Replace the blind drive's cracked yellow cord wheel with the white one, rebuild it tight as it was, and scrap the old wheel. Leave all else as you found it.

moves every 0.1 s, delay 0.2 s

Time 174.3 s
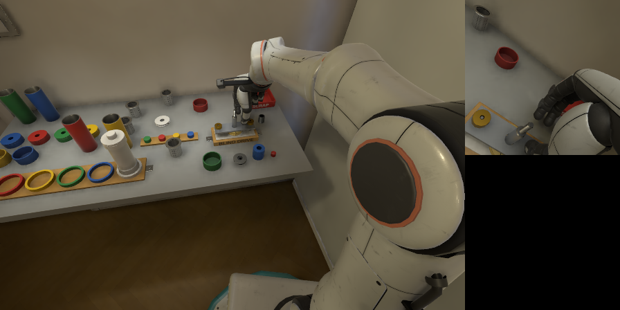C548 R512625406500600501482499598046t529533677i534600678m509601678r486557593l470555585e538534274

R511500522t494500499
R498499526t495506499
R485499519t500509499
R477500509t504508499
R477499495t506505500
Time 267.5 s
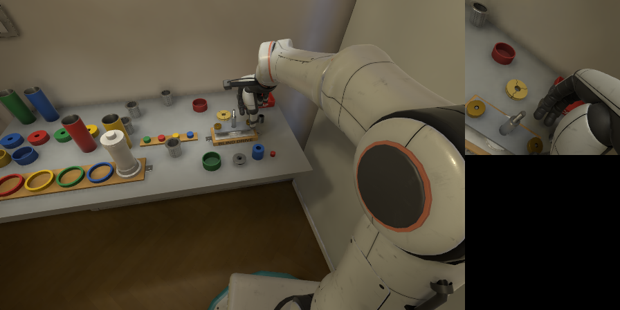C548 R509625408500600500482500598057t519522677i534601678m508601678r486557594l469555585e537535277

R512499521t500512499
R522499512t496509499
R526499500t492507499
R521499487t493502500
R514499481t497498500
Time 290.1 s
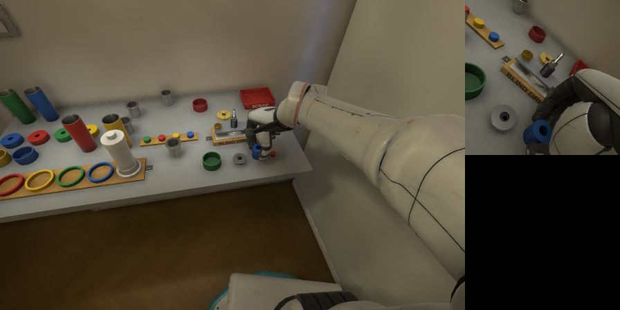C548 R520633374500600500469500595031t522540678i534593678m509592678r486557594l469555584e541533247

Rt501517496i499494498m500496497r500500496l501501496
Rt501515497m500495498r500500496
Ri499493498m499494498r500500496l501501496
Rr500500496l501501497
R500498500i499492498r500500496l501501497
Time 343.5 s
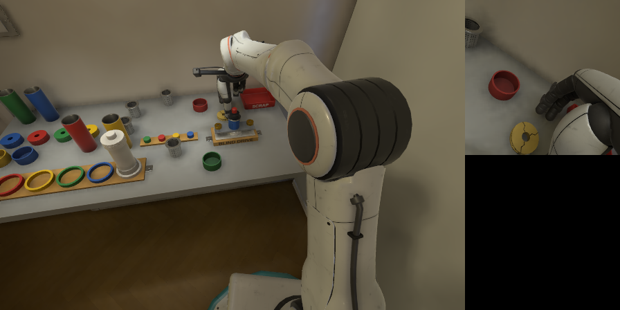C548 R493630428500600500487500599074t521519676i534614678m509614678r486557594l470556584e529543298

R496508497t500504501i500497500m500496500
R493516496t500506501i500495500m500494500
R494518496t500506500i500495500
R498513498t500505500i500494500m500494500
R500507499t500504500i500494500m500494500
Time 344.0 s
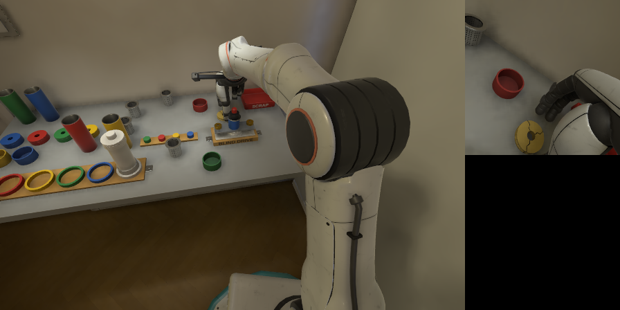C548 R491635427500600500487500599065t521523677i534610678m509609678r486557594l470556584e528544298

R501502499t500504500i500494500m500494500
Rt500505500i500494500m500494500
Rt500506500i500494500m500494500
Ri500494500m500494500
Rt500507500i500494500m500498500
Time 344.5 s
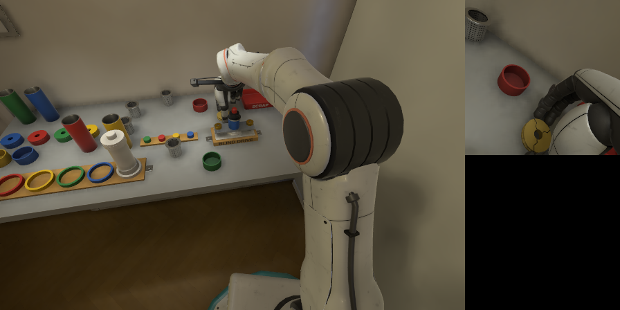C548 R490637427500600499487501599053t521526677i534601678m509601678r486557594l470555584e528544299

Rt501504499i500499499
Rt501508498i499498499m500497498r500500499l500500499
Rt501512498i499496499m500495498r500500496l500500496
Rt501514498i499495499l501501496
Rm500495499r500500496l501501496
Rr500500496l501501496
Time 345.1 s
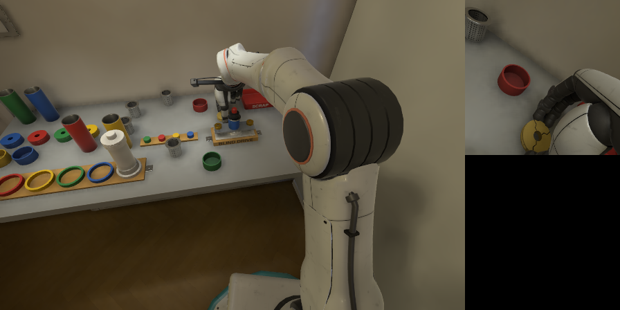C548 R490637427500600499487501599049t521527677i534597678m509598678r486557591l469556582e528544299

R501501499r500501496
R502494500501502500500r500501496l500501497
R503486500501505500500r500501496l500501497
R506478503501508500500
R510476505500511500500r500501496l500501497
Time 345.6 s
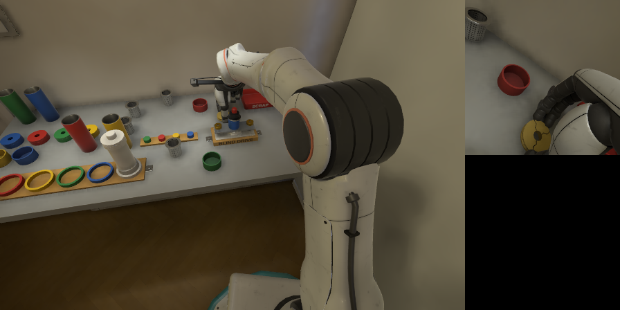C548 R491635427500600500490500600048t521528677i534597678m509598678r486558584l469558576e528543298

R515480509500513500500
R518486512500514499500
R521490513500516499500r499502499l500501499
R522493514500517500500
R522496514500518500500
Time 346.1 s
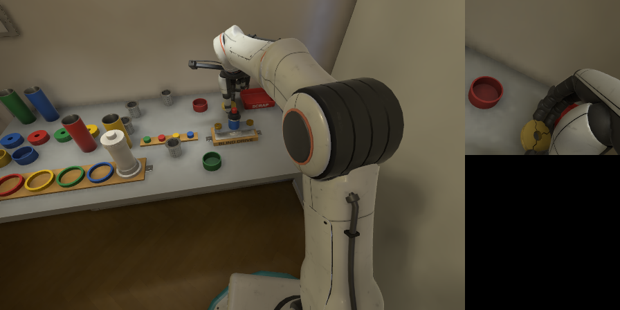C548 R497626432500600500512500599048t521528677i534597678m509598678r486559581l469559573e527545300

R522498514500518499500r500502499
R521499515500518499500
R522500515500518499500
R522501514500517499500
R521501514501516500500
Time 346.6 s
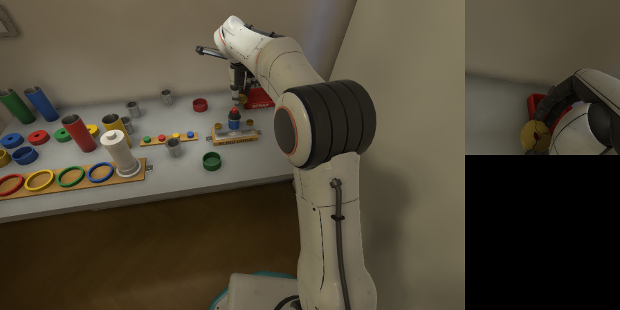C548 R509625440499600500544501590048t521528677i534597678m509598678r486561579l469560572e526551309

R522501514500515500500
R522501514500513499500
R520501513500511499500
R517501512500508499500
R511500507500504500500
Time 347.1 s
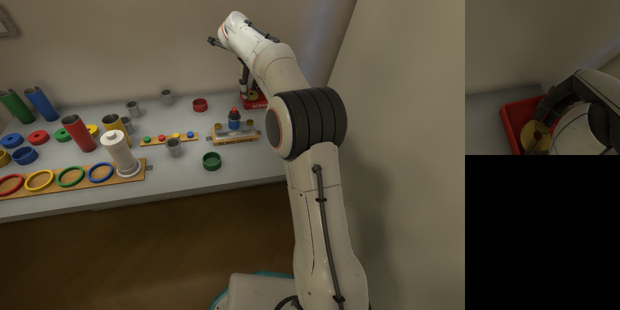C548 R521626449499600500569500572048t521528677i534597678m509598678r486562579l469560572e526560319

hold
hold
hold
R499505500
R498510501
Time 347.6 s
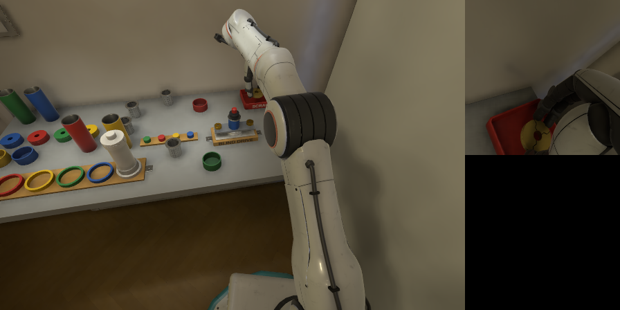C548 R524626451499600500572500570048t521528677i534597678m509598678r486562579l469560572e526563322

R499516501
R500517500
R501515499
R501510499
R501504499
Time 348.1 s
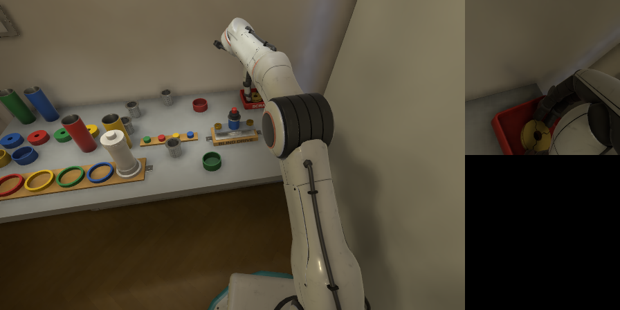C548 R523635451500600500571500570048t521528677i534597678m509598678r486562579l469560572e525564323

hold
hold
hold
Rt500509499i500496500m500496499
R501498499t500503500i500499500m500499500
Rt500499500i500501500m500501500
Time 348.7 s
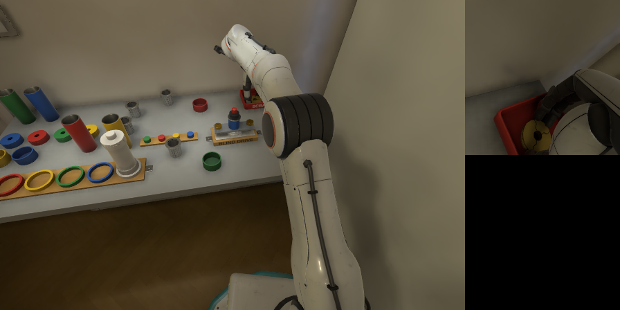C548 R523636451500600500571500570048t521528677i534597678m509598678r486562579l469560572e525564323

Rt500499500m500501500
Rt500498500i500502500m500502500
Rt500498500i500503500m500502500
Rt500495500i500507500m500507500r500499502l500499502
R500497499t500497500i500507500m500508500r500500505
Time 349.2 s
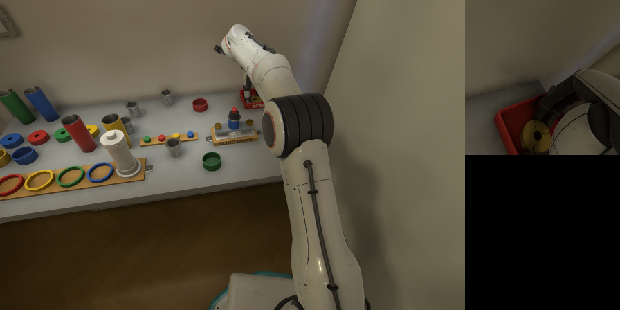C548 R523636451500600500571500570053t521526677i534600678m509600679r486562579l469560572e525564323

R500491499t501500500r500499506l501497507
R501483499t501502500r500495507l502496506
R501473498r500497508l501498507
R501465496t500501500l501500505
R501460492r500500503l500501504
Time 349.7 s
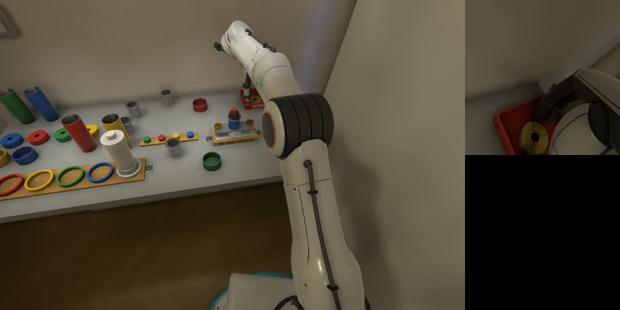C548 R523629451500600500571500570062t521524677i534607678m509608679r486557589l470555580e526563322

R502458486m500499500r500500503l501500502
R503461480
R503465476
R503473477
R503481482
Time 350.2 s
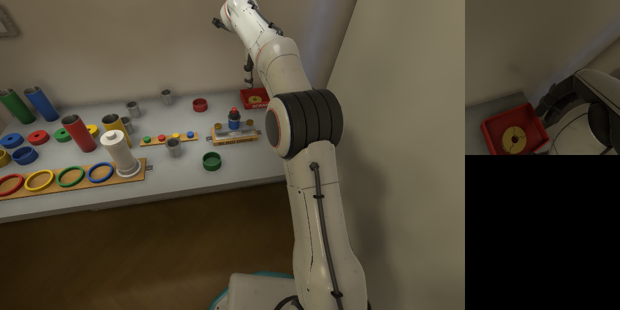C548 R524610445500600501571500570061t521525677i534607678m509608679r486557594l470556584e527556315

R502491490
R501497496
hold
hold
hold
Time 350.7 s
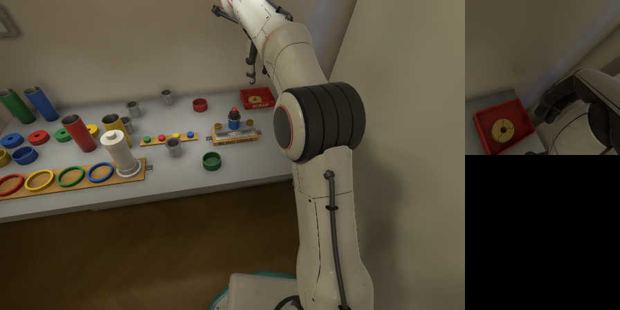C548 R524603439500600500571500570061t521525677i534607678m509608679r486557594l470556584e527552311

hold
hold
hold
hold
hold
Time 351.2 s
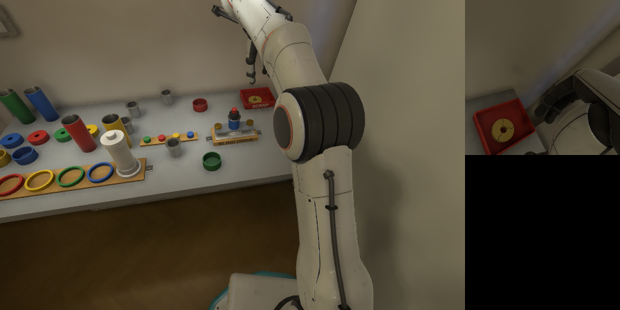C548 R524603439500600500571500570061t521525677i534607678m509608679r486557594l470556584e527552311

hold
hold
hold
hold
hold
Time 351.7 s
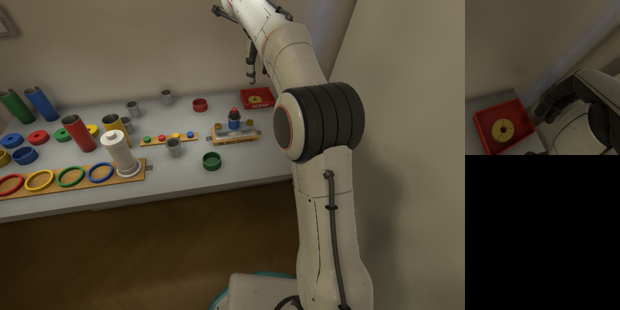C548 R524603439500600500571500570061t521525677i534607678m509608679r486557594l470556584e527552311

done
